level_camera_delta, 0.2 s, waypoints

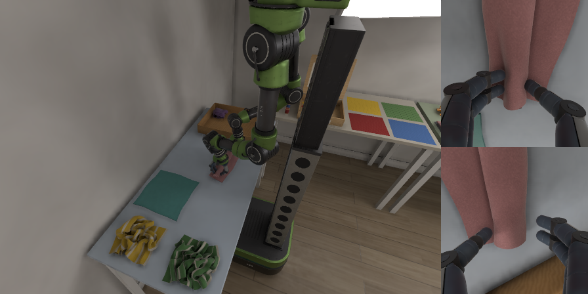R 62 915 1010, -33 93 17, -83 -37 42, 60, tips 0 -40 146, 12 38 147, -12 38 147. L -16 927 836, -14 99 7, 88 16 -45, 26, tips 0 22 146, 12 -21 147, -12 -21 147. Base. Camera 1760, 0 66 75, 100 0 0

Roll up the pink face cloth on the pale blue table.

R496500503498500495501t500501500i500500500m500500500 L500500500500500500499t500499500i500500500m500500500
